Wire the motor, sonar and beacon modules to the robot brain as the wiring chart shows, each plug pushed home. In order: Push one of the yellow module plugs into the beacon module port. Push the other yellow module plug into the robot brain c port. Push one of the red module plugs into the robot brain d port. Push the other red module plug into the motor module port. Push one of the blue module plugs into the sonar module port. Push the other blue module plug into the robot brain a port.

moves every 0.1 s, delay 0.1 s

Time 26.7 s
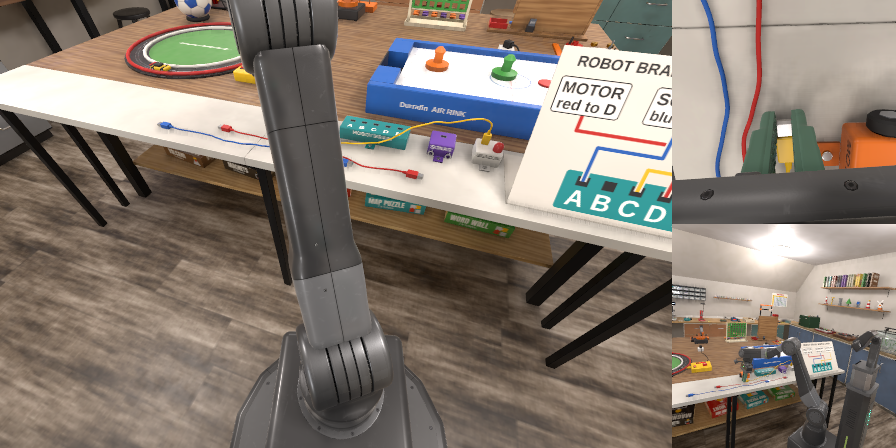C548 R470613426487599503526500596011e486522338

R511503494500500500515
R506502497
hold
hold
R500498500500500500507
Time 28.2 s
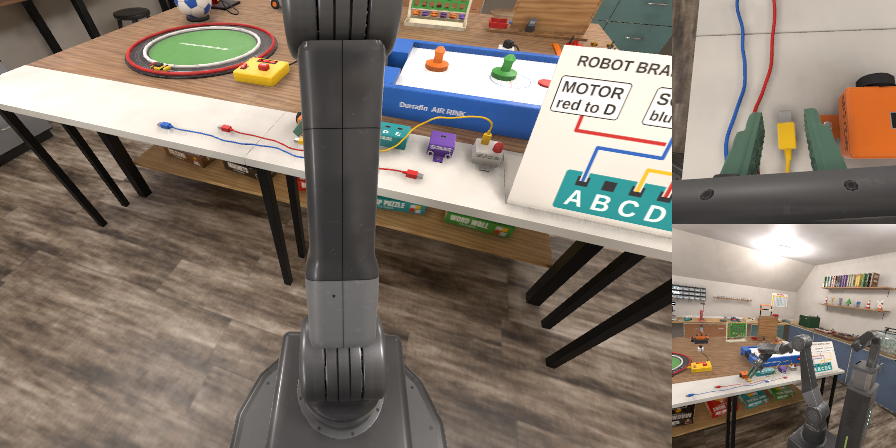C548 R477604423438577517526500596033e501516330

R503497498502500509500
R502498499502500506500
R501498499
hold
hold
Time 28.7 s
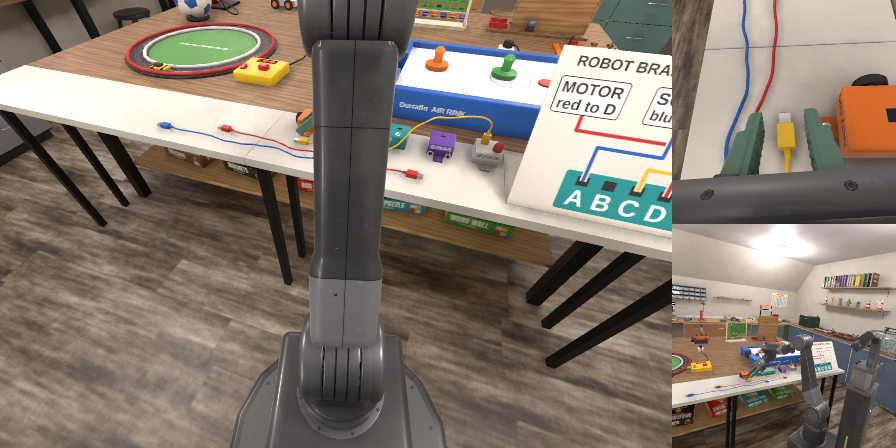C548 R478603423429568519526500596033e505517331

hold
R500507499500499501492
R500514499
R500517499
R500514499
R500512499
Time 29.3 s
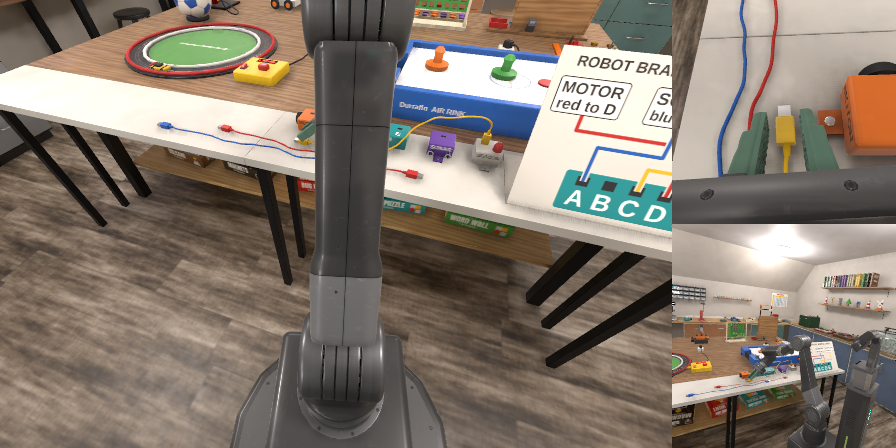C548 R478610423428567519526500597025e505518334

R500509499
R500505499
hold
hold
R500499499500500500475
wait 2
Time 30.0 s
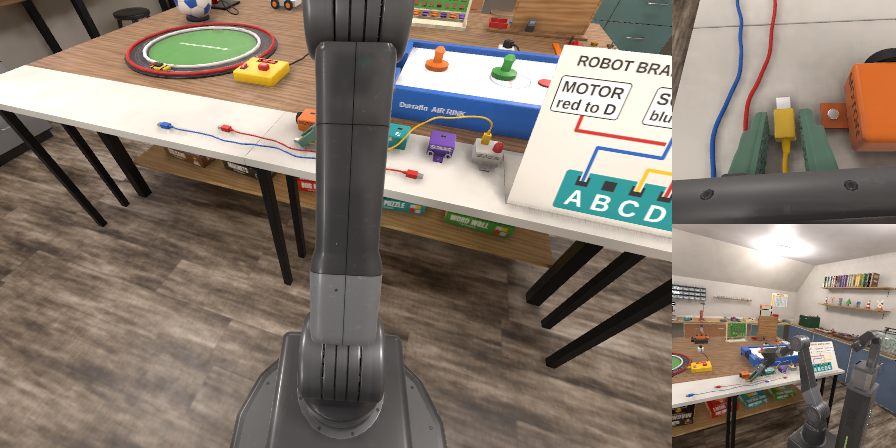C548 R478613422428567519526500597025e505519336

hold
hold
hold
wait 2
R500488499502498497500
R500478499504495494500
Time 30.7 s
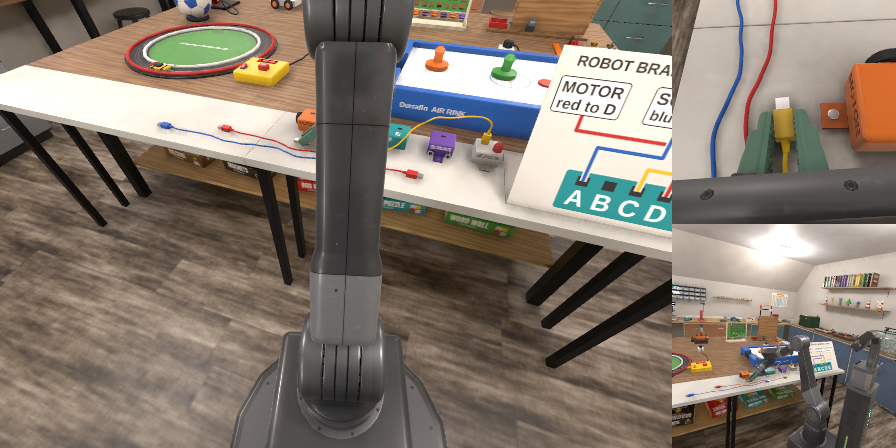C548 R478611422429568519524499597016e505518334

R503474497505492491500
R507476496506490488500
R513483494509488484500
R519489491510485481500
R521492490511484479500
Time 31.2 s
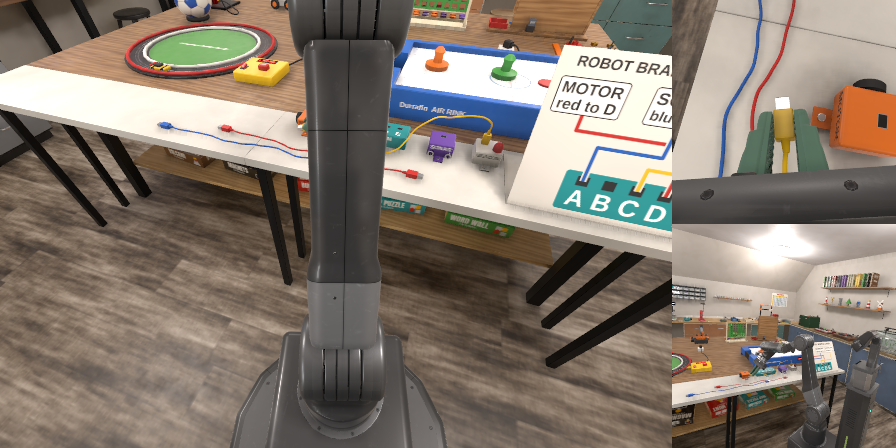C548 R484601420445582516502482598016e503514326

R521492491511484479500
R521493491511484479500
R521493492511484479500
R521492492511484479500
R521491492511484479500
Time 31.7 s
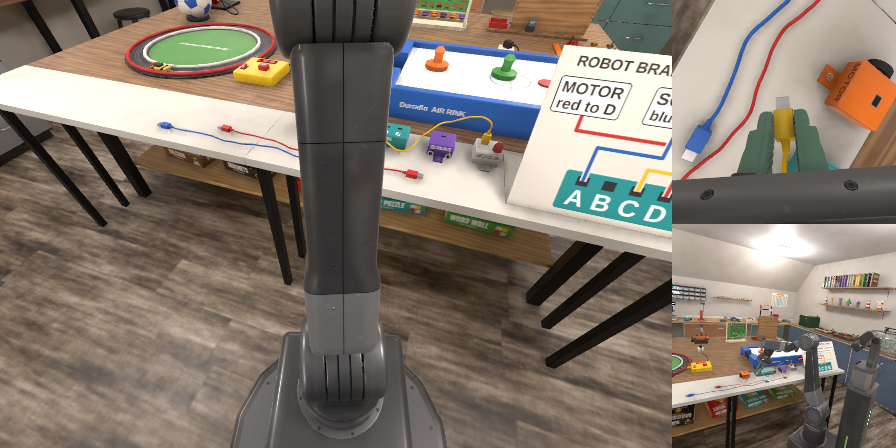C548 R495597416474594522462469587016e500511315

R522492494511484479500
R523492496511484479500
R525493500511484479500
R527494504511484479500
R528495511511484479500
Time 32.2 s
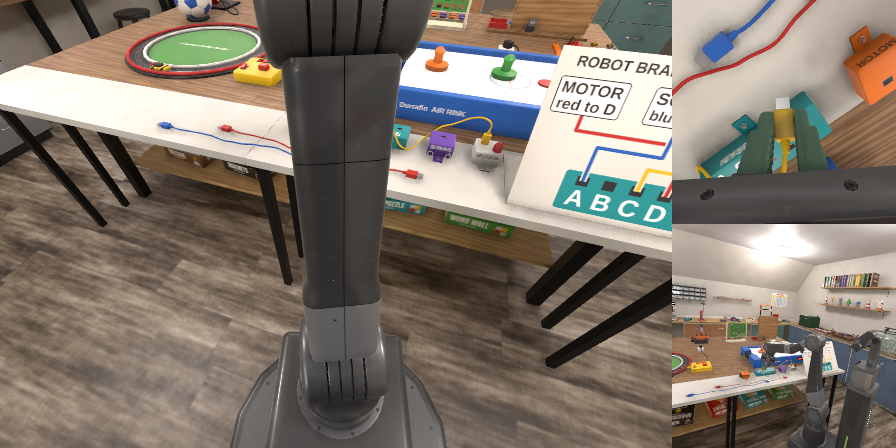C548 R507593415500593536430474567016e500509307

R530497517511484479500
R530499521511485480500
R529500522510487482500
R524502521508489486500
R518504518507491489500
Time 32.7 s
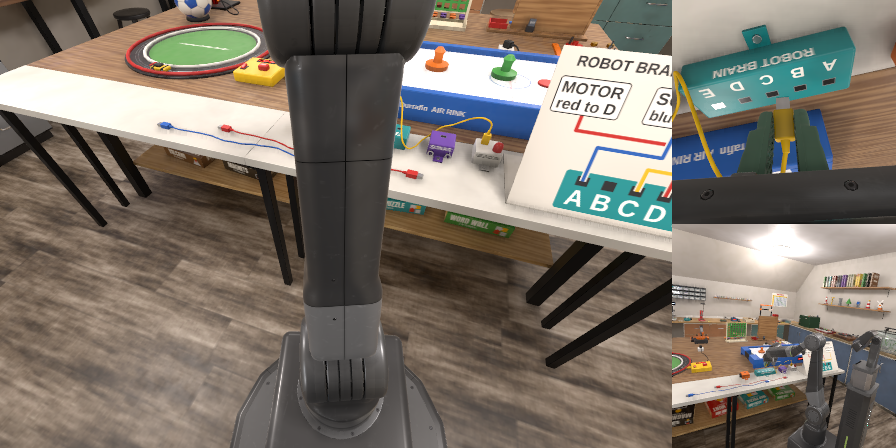C548 R523592426519580557408495539016e501509309

R512507514505494492500
R507508510503497495500
R503505506
hold
hold
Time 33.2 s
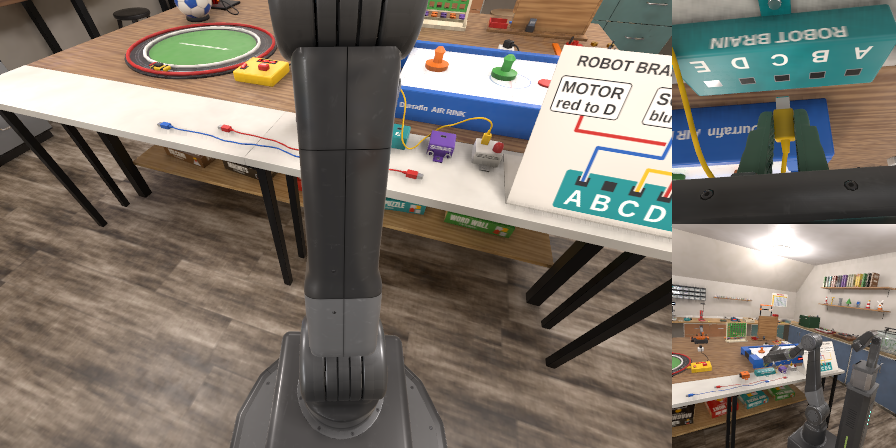C548 R527595431522576562406501533016e502510313

hold
R500505498
R500511497501499501500
R500512498
R499511498
R499510499
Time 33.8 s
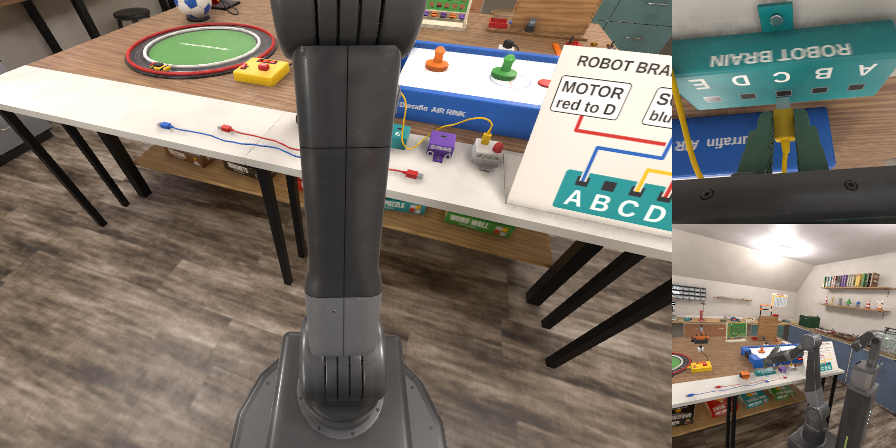C548 R527600430521575562405500532016e502511314

R500510499
R500511499
R500511499
R501511500
hold
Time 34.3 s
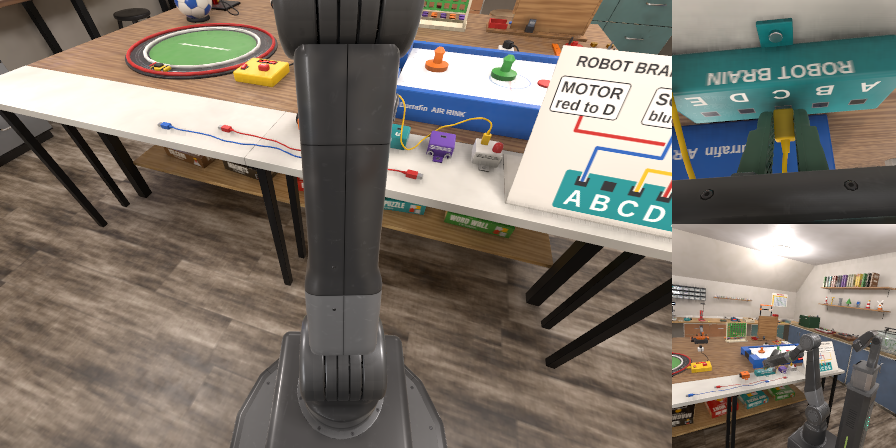C548 R527603430521574564405500532016e502511317

hold
R500502500
R500498500
hold
hold
R500498499500500500510
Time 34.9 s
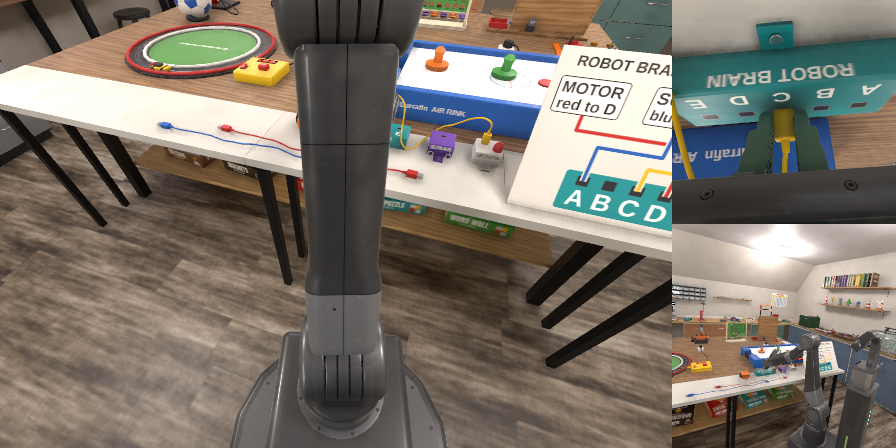C548 R527603430521575562405500532016e502511316

R500498499500500500505
hold
hold
hold
hold
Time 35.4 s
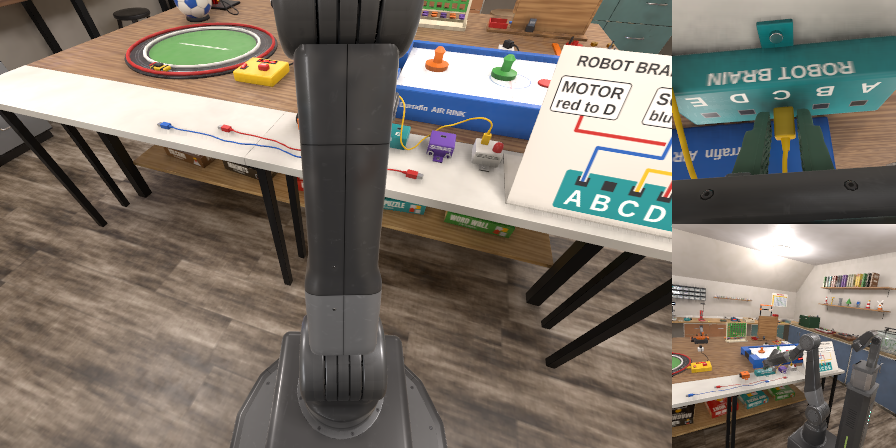C548 R527603430521575562405500532021e502511316

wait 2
R498493491
R495486482500500500512
R493483476498498499500
R495485475494495497500
R501489478489492494500
R505495481484488493500
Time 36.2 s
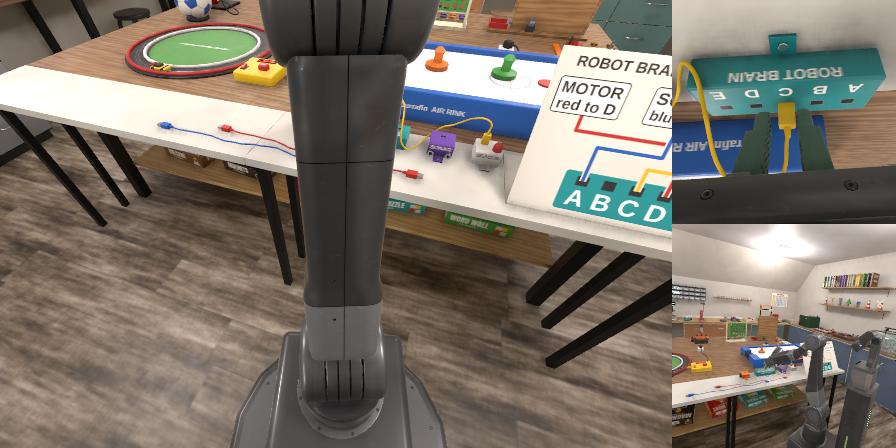C548 R525596420520578559404505527031e502508304

R508498483480486492500
R510498483479485491500
R510498483479484490500
R510498483478484490500
R511499483478484490500
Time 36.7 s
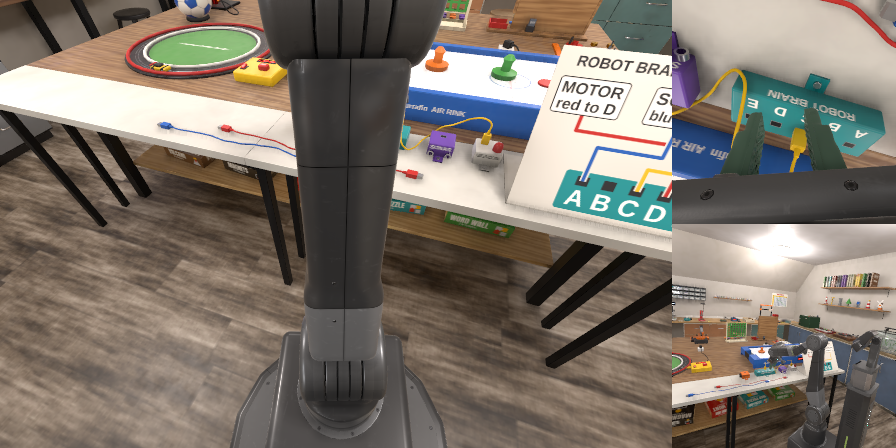C548 R529595410522592533403525494033e502509307

R512499483479484490500
R511499482479484490500
R511500482478485490500
R512501483478485490500
R512502483479484490500
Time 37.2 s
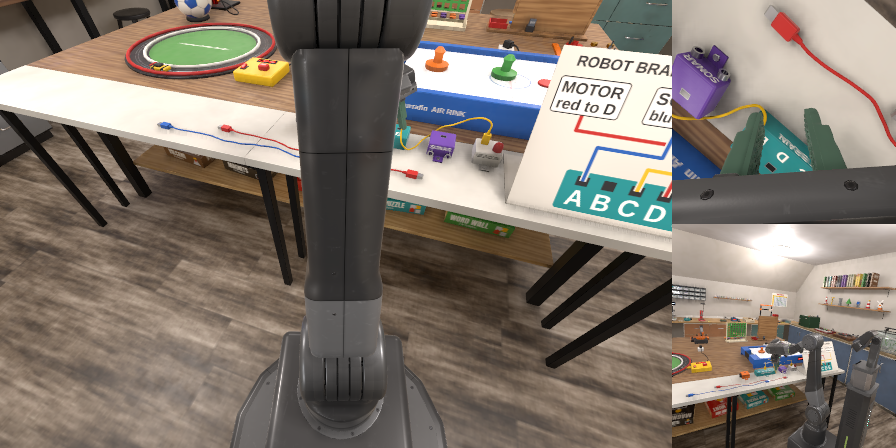C548 R535594402532594506415532458033e502510312

R512503483479484490500
R512504483479484490500
R512505483479484490500
R512505484479485490500
R511506485481486491500
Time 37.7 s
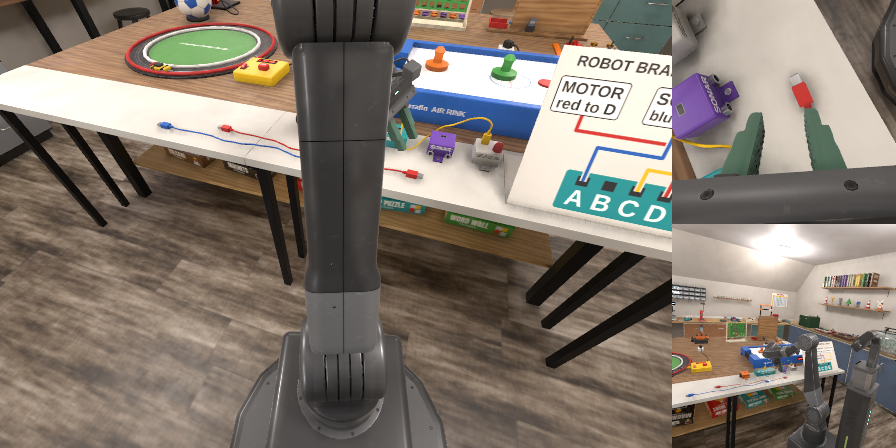C548 R541596393551584482438521424033e501512319

R509506487483487492500
R508506490486489493500
R506507493489492495500
R503509495492494496500
R501509498495496497500
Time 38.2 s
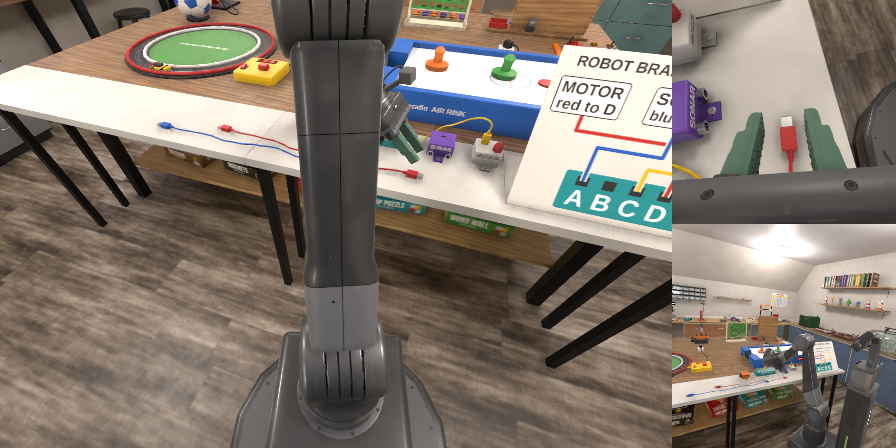C548 R546601387567568472460502408033e499514326

R501506499
hold
hold
hold
R499507501500500501492
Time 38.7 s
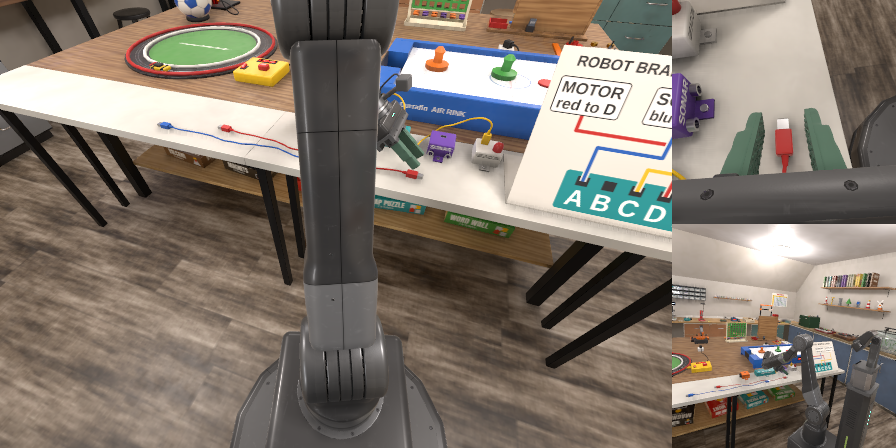C548 R546603387569566472462500407033e499515327

R498515502
R498518501
R499516500501500501500
R499513500
R500510500
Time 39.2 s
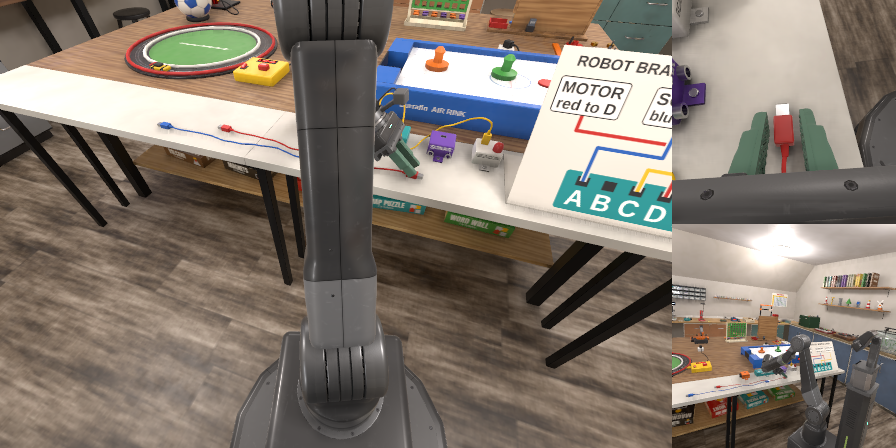C548 R546610387568567472462500407025e499517331

R500505499
R500501499
hold
R500500499500500500475
hold
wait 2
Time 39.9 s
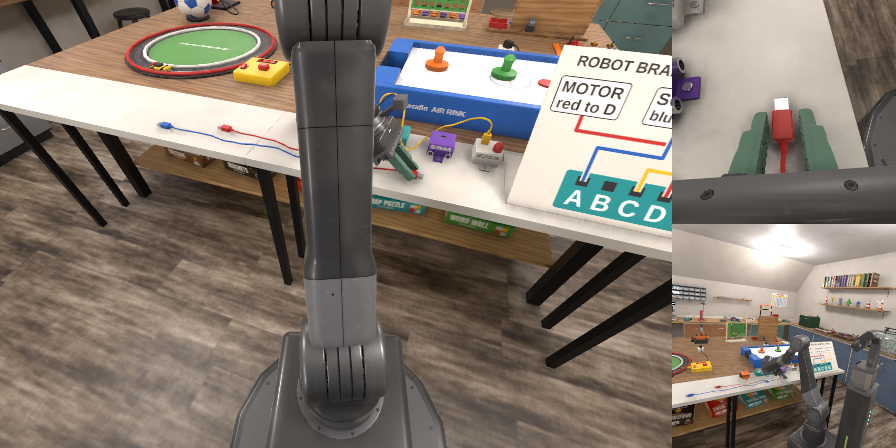C548 R546613387568567472462500407021e499517332

hold
hold
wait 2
R500488500503503501500
R499477500506505502500
R497474499510507504500
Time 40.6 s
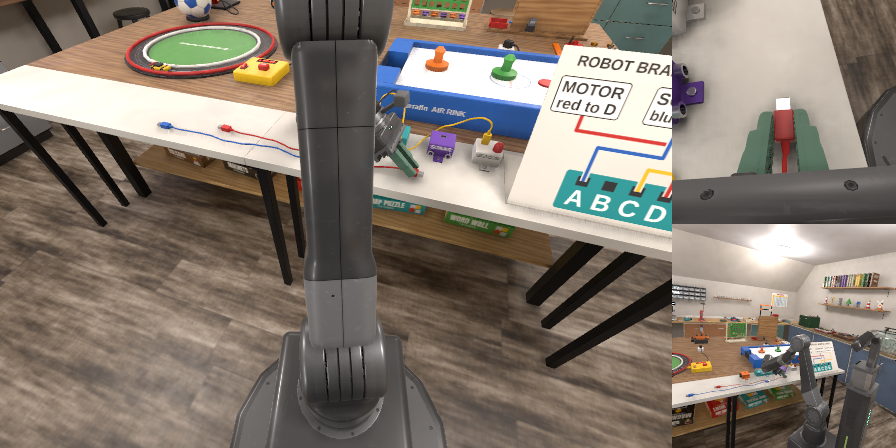C548 R546609388567569472459502409016e499517331

R495477499513510506500
R492482501517513508500
R489488502519515509500
R488492502521516509500
R487493502521516510500
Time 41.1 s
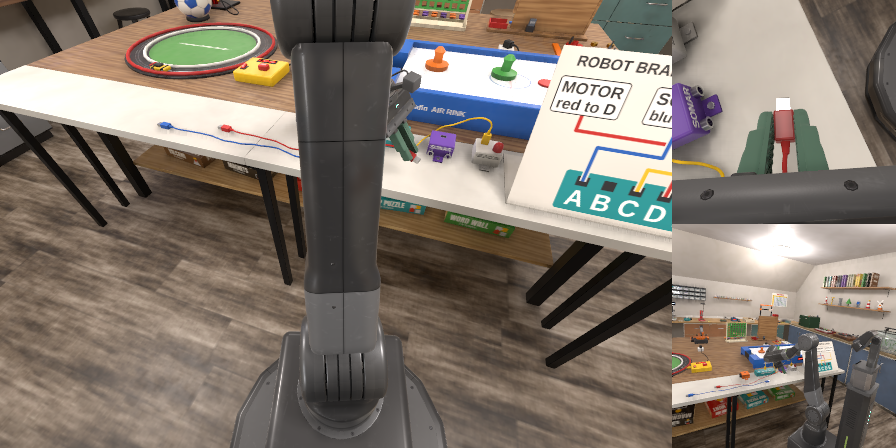C548 R541600388552584481439521424016e501512319

R487493503522516510500
R488492504522517510500
R489492504521517510500
R489492504521516510500
R489492506522516509500
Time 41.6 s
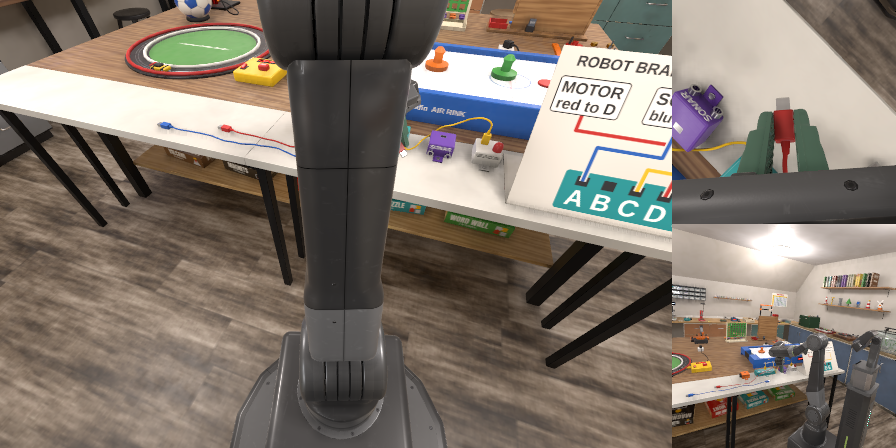C548 R534596391531595508413532462016e502508301

R490491510522516509500
R492492516521516510500
R494494522521516510500
R497496531522516509500
R500497539522516509500
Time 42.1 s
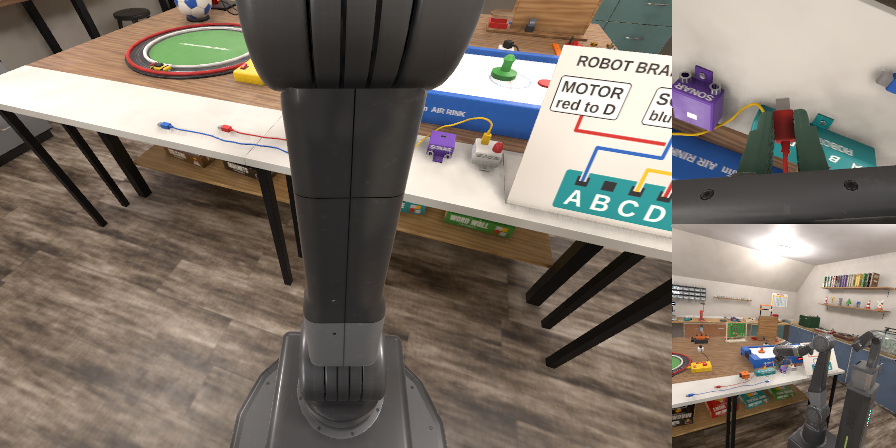C548 R531593399522591534403524499016e502507294

R503499545520515509500
R505500547518513508500
R506502541516511506500
R505504533513508505500
R504506523509505503500
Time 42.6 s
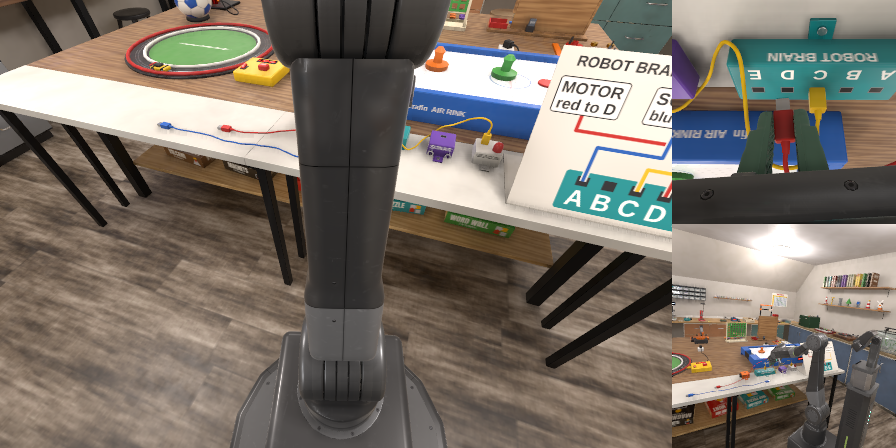C548 R533593422521579558404505529016e503509305

R504508514505503501500
R502505506502502500500
hold
R500499499
hold
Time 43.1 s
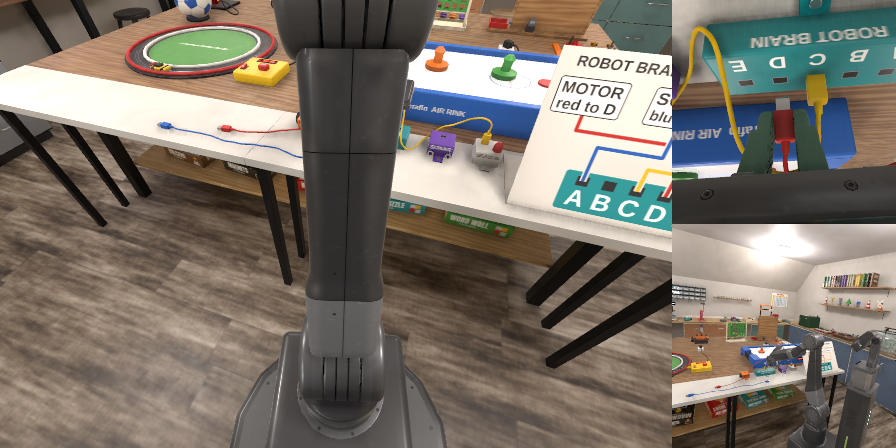C548 R534595428523575562406501533016e503510311

R500501499
R501505499501499501500
R502510499502499501500
R502512499502499501500
R500511499
R500511499
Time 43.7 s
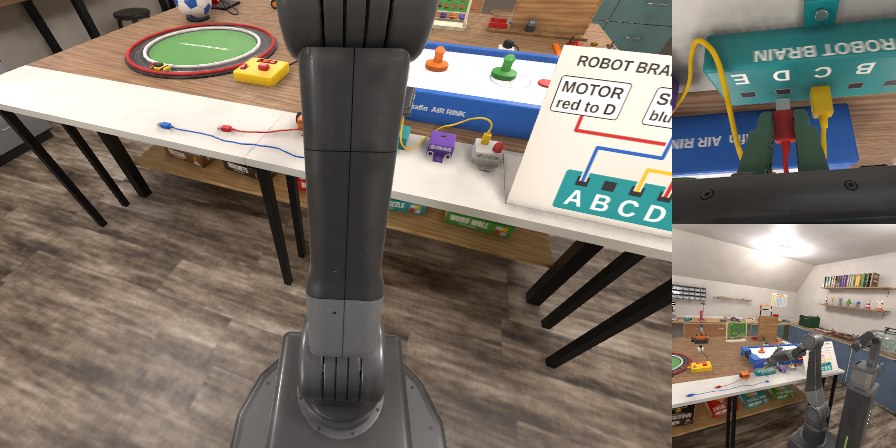C548 R534599427521574564405499532016e504510313

R500510500
R500512499
R500511499
R501511499
hold
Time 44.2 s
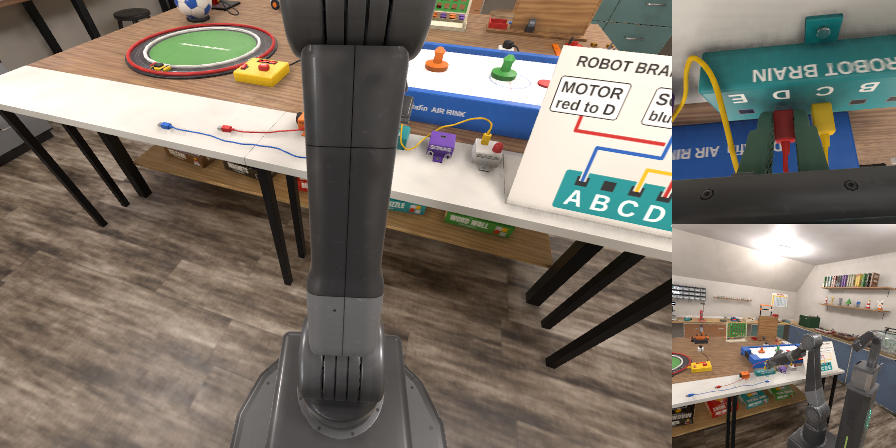C548 R534603428521573565405499532016e504511315

hold
R501502499
R500499499
R500498499
hold
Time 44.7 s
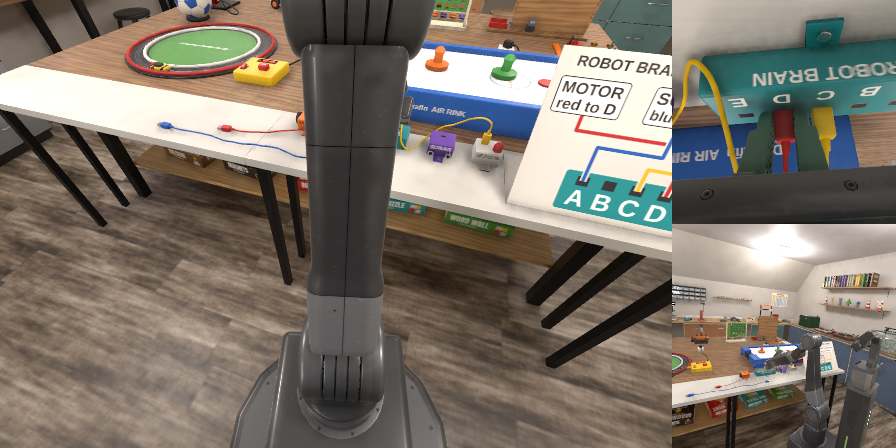C548 R534603427521574564405499532016e504511315

hold
R500498498500500500510
R501498498500500500505
hold
hold
R500498499
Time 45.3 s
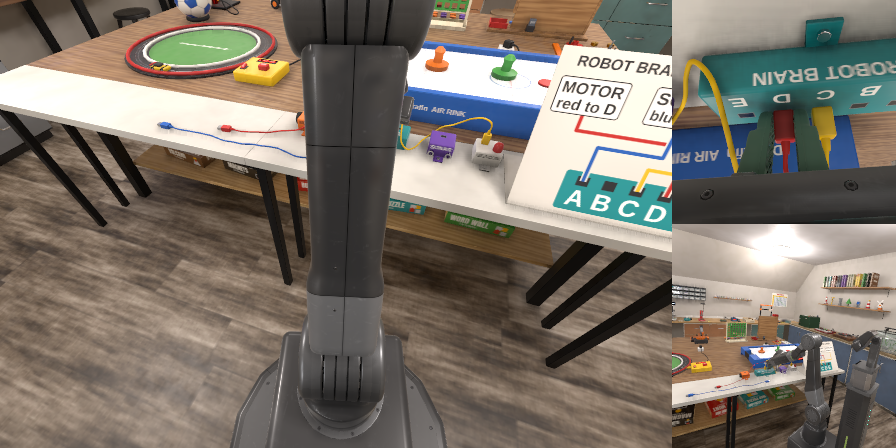C548 R534603427520574564405499532021e504511315

hold
hold
hold
hold
R497492490
R493485480500500500512
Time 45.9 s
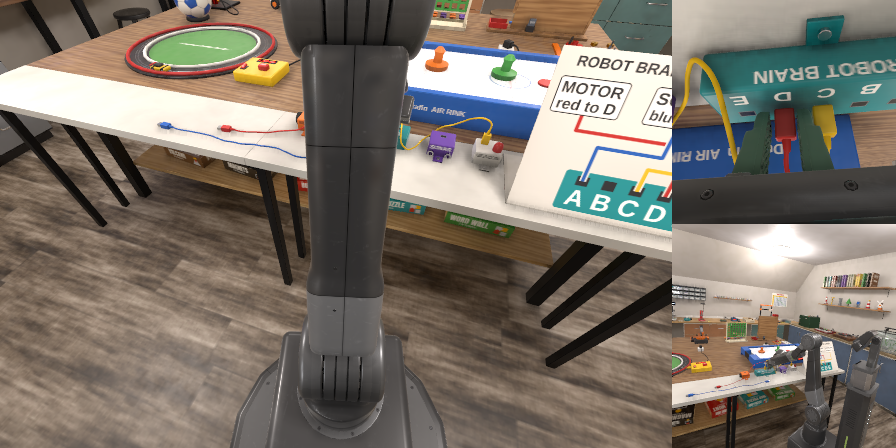C548 R534603427521575563405499532021e504511315

R484482477499502503500
R474486480496505507500
R462491487493510512500
R452496495490513517500
R445498499488515520500
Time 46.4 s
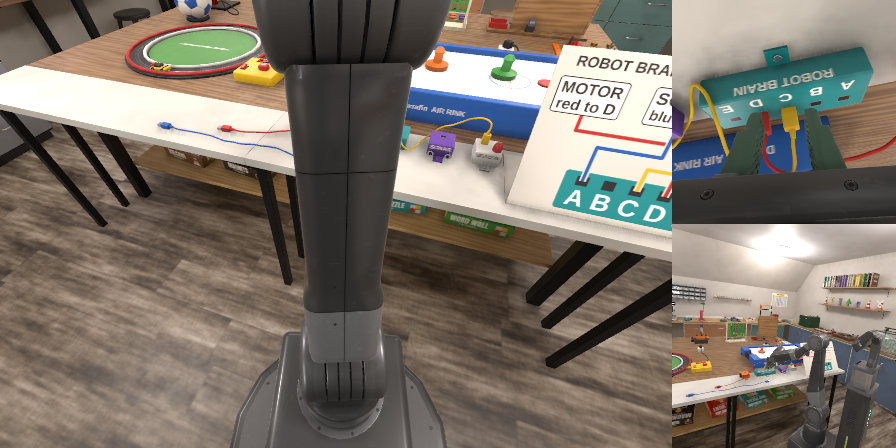C548 R518596418515583554412487545033e501508303

R441499500487516522500
R439498500487517522500
R438499501487517523500
R438499503487517523500
R439500505487517523500
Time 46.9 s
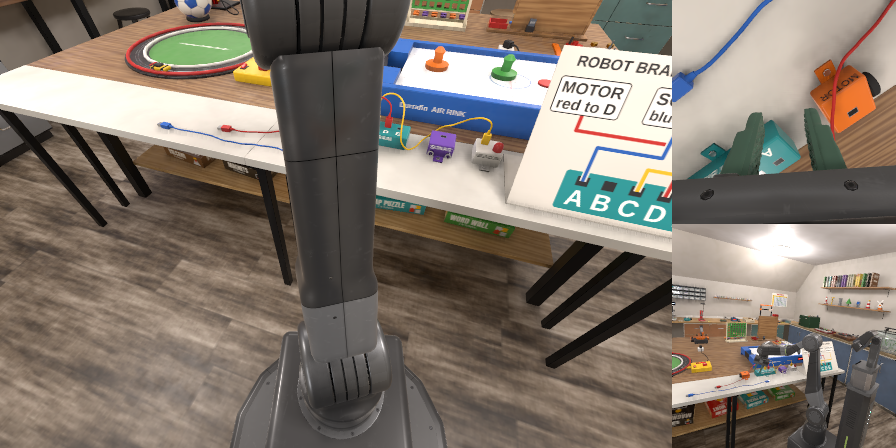C548 R485595418492595532440470574033e496510312

R439500508487517523500
R439501511487516523500
R440503515487516523500
R440504518487517523500
R442505522487517523500
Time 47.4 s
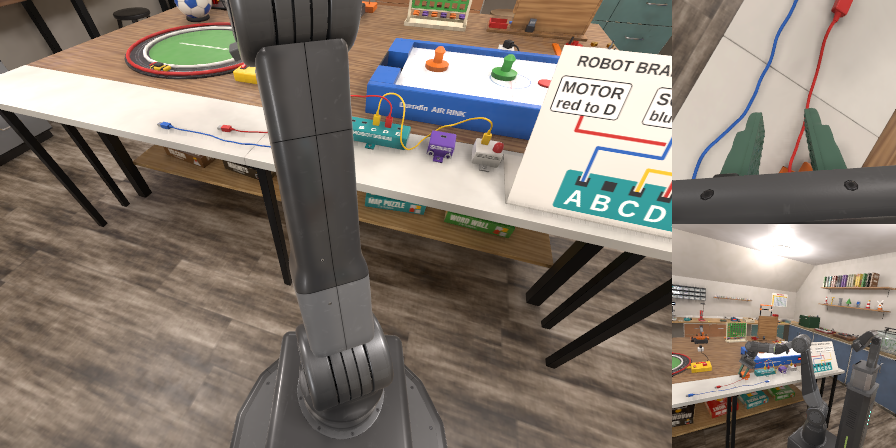C548 R456596424464592517475472593033e490514323

R444507525487517523500
R447507526488517522500
R451507524490515520500
R461506520492513518500
R472507516493510514500
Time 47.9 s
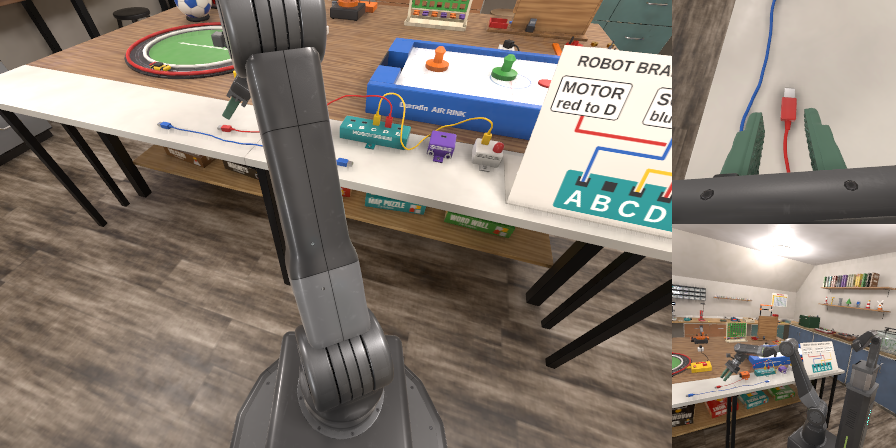C548 R428600436436576514511491599033e483523340

R485509509495507510500
R495511504497505507500
R500506501
R501502500500501501500
hold
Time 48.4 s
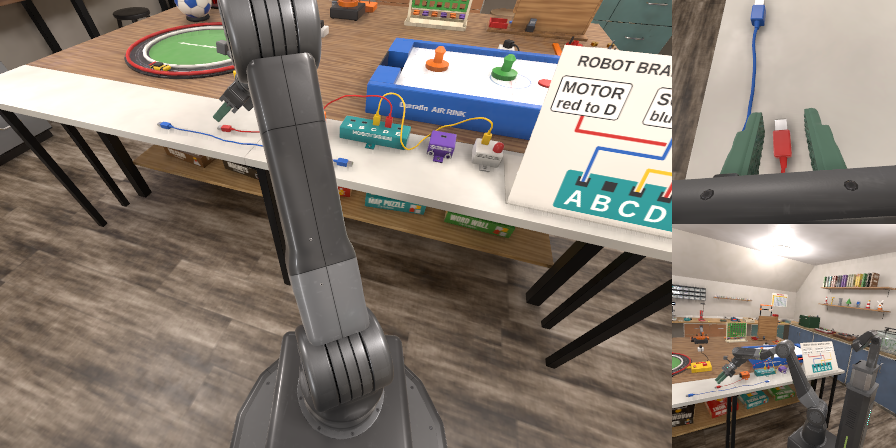C548 R422604440428568515521500598033e482527346

hold
R503505497500500500492
R505512494501499501500
R505514495
R503513497
R501511498
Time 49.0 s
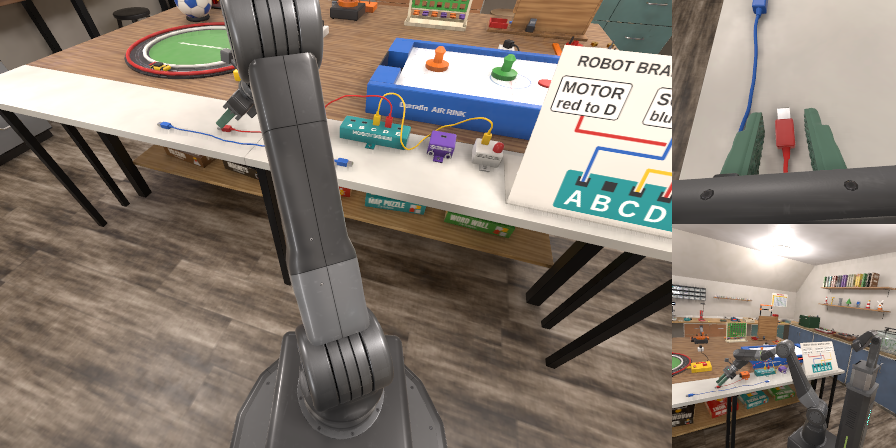C548 R423609438427567516521500598032e482527346

R501509499
hold
hold
hold
R500499499500500500475
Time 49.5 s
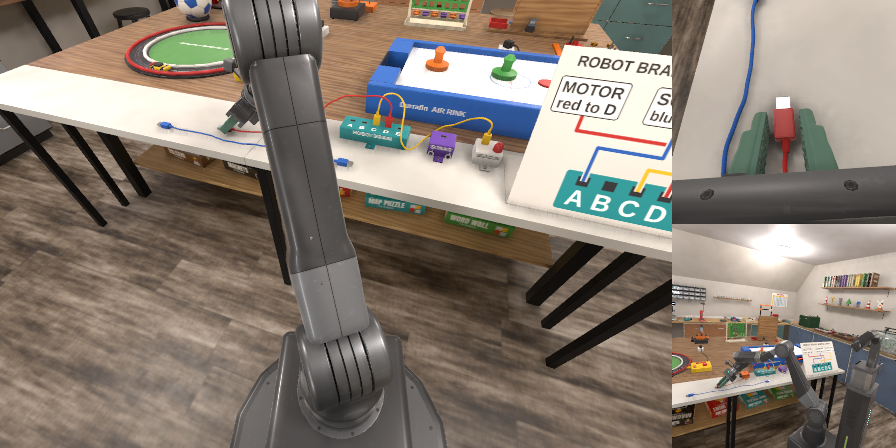C548 R423613438427567516521500598025e482528348

hold
hold
hold
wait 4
R501488499501498498500
R501477499503496495500
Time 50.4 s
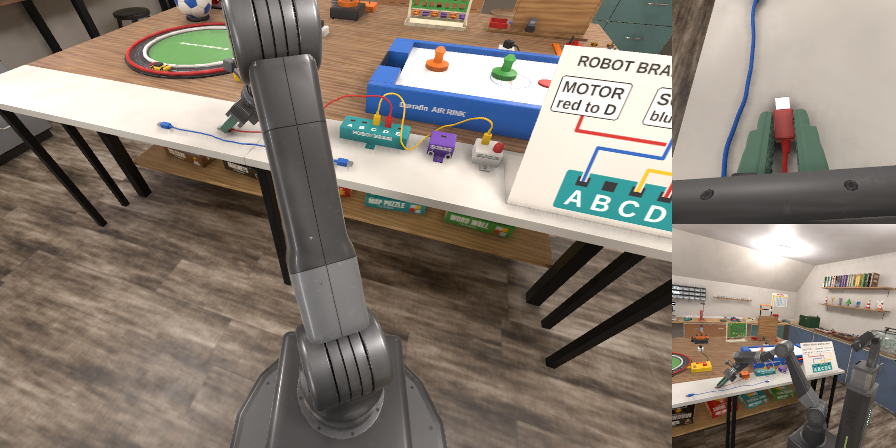C548 R423613438427567515521500598016e482528348

R505473497506493491500
R510477495507490487500
R518483492509487484500
R524489489510486481500
R527492488511485480500
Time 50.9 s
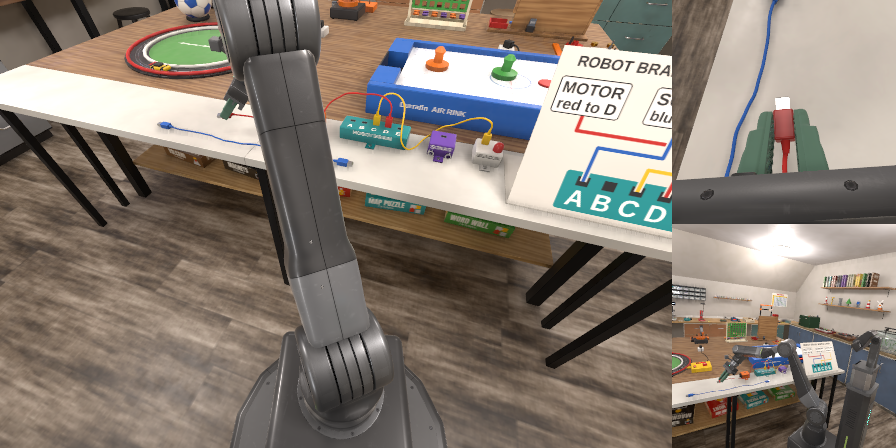C548 R428601436439578513504487599016e482525342

R528493489512484479500
R528493490512484479500
R527493489511484479500
R527493489511484479500
R528493490512484479500
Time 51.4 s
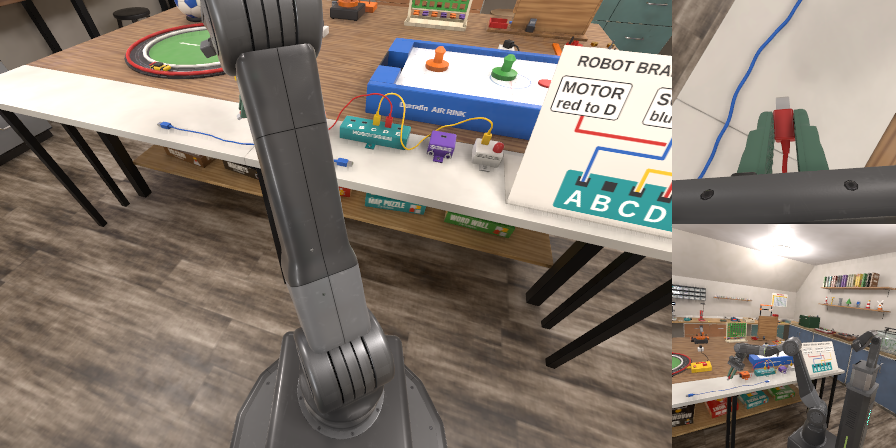C548 R442598431468593518467471590016e482519332

R529492492512484479500
R530492495512485479500
R531493499511485479500
R533493503511484479500
R536495510512484480500
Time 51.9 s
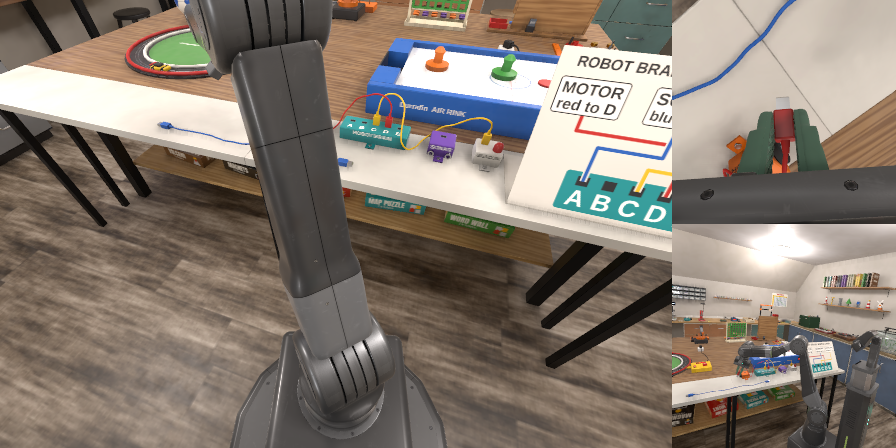C548 R460594428500594535429475566016e485514321

R538497516512485480500
R536499521511486481500
R534500524510487483500
R529502522508489486500
R523503518507492489500
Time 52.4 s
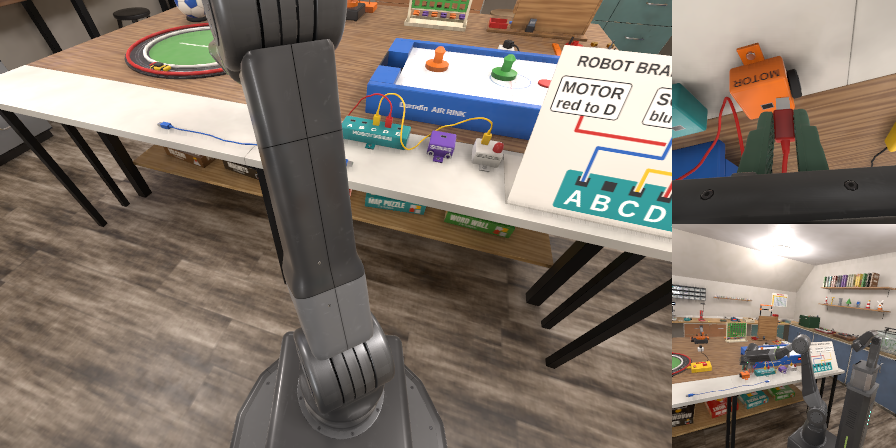C548 R477593437517583554410492542016e487514322

R514506514505495492500
R507508510503497496500
R503505505
hold
hold
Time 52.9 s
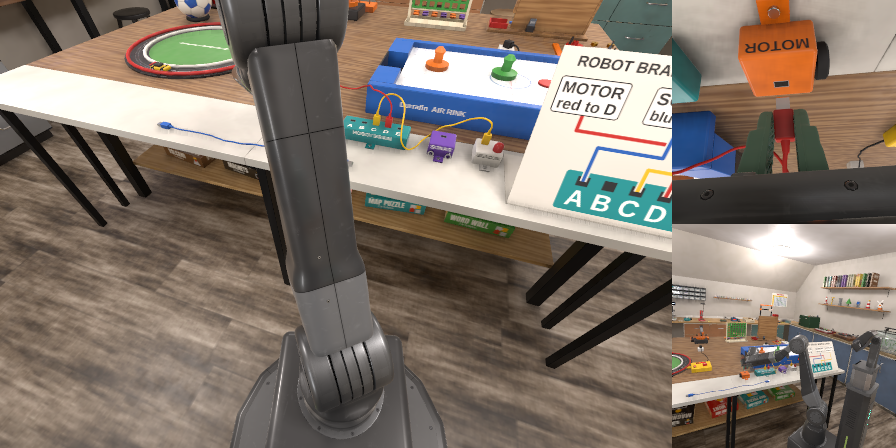C548 R484596444522576561406501533016e488516326

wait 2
R501504500502499499500
R501509501
R501512500501499500500
R501510499
R501509499
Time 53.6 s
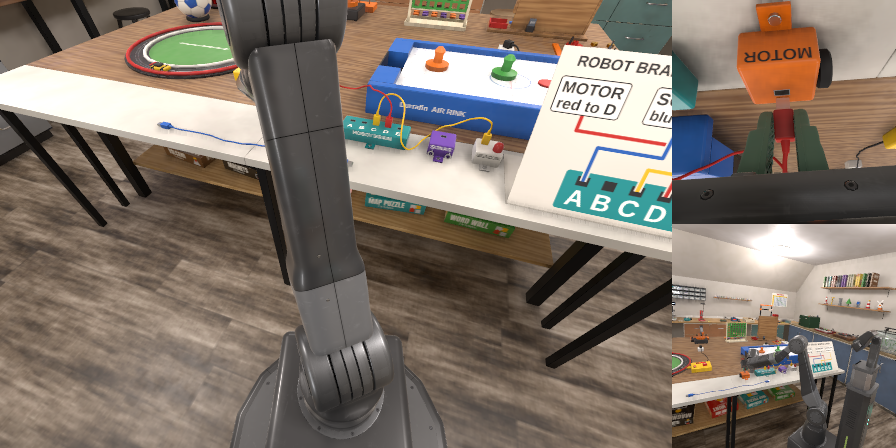C548 R484599445522575563405501532016e488516327

R501509499
R501510499
R501510499
R501510499
hold
